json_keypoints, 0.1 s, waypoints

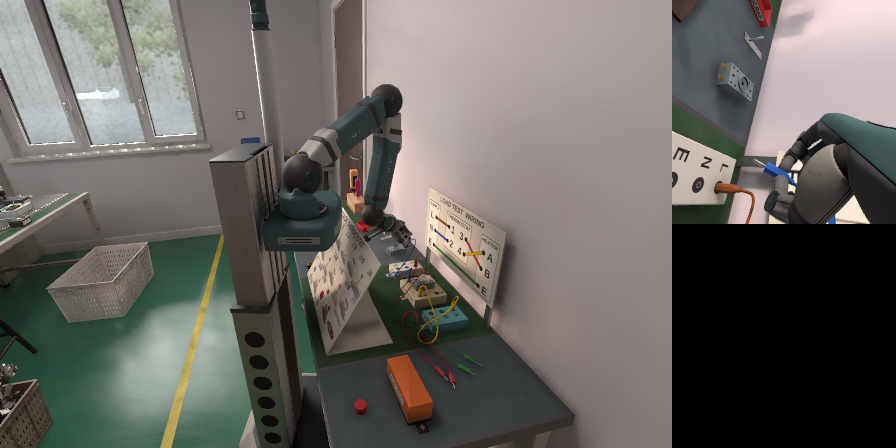R 399 253 923, 63 -8 -78, 24 96 10, 1, tips 18 34 106, 19 54 108, 6 45 63. Base. Camera 234 -839 1491, -10 91 -40, 100 9 -4
{"arm": {"points": [324.2, 262.6, 1015.8, 396.8, 243.5, 921.6, 401.8, 263.5, 923.7], "thumb": [17.7, 33.9, 105.9], "index": [19.1, 54.1, 107.9], "middle": [6.4, 45.1, 62.6]}, "base": [0.0, 0.0, 0.000]}

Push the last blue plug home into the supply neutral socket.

{"arm": {"points": [319.8, 250.1, 995.4, 409.3, 229.3, 917.5, 411.9, 249.5, 917.8], "thumb": [18.0, 35.0, 104.9], "index": [20.1, 49.1, 105.0], "middle": [6.4, 44.9, 63.4]}, "base": [0.2, 0.0, 0.001]}
